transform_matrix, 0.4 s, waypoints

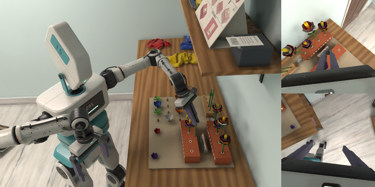R 384 -217 341, 0 0 -100, 0 -100 0, 128. L 565 333 220, 46 -2 -89, -4 -100 0, 13. Base. Camera 945 -559 1164, -50 61 -61, 80 59 -8
right matrix: 1.000 -0.002 0.001 0.384 -0.002 -1.000 -0.001 -0.217 0.001 0.001 -1.000 0.341; gripper: 0.128
left matrix: 0.887 -0.042 0.460 0.565 -0.039 -0.999 -0.017 0.333 0.461 -0.003 -0.888 0.220; gripper: 0.013
base: 0.000 0.000 0.000

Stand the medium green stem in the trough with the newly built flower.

right matrix: 1.000 -0.002 0.001 0.384 -0.002 -1.000 0.000 -0.217 0.001 0.000 -1.000 0.341
left matrix: 0.885 -0.044 0.463 0.582 -0.039 -0.999 -0.021 0.263 0.463 0.001 -0.886 0.205; gripper: 0.009
